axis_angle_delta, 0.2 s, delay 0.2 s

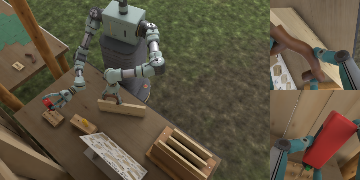R 772 -183 962, 94 -33 -1, -33 -94 0, 82, tips 0 -10 144, 64 43 148, -49 36 151. L 517 154 961, 1 -2 -100, -99 -11 -1, 85, tips 0 3 143, 60 -40 147, -65 -41 147. Base. Camera 1077 547 2141, -48 -20 -86, -41 91 2

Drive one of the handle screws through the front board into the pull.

right position: -0.4 0.1 3.5; rotation: -0.41 -0.81 0.42 1.3; gripper: 6.8; thumb: 0.0 3.3 -2.7; index: -2.7 -2.6 0.5; middle: 2.1 -2.6 -0.1
left position: 3.5 1.4 0.3; rotation: -0.08 0.01 1.00 31.2; gripper: 7.1; thumb: 0.0 -2.7 -2.2; index: -3.0 2.3 0.2; middle: 2.9 2.3 0.4
base: 0.0 0.0 0.0
